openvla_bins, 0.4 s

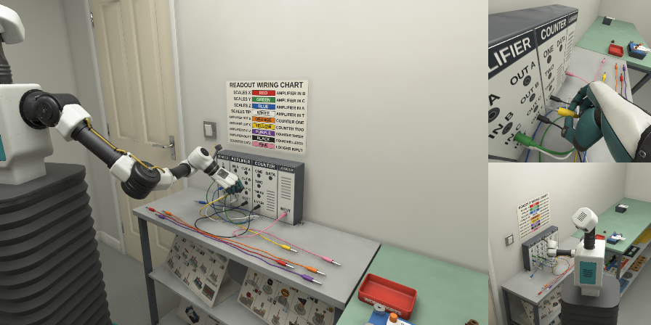R -35 129 1276, 28 74 61, 82 15 -55, 2, tips 17 34 106, 18 58 107, 7 45 63, -10 43 56, -22 42 51. Base. Camera 595, -2 -96 -28

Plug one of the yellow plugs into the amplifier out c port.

135 145 143 127 136 131 0 128 128 128 128 128 128 128 128 128 128 128 128 128 128 128 128 128 128
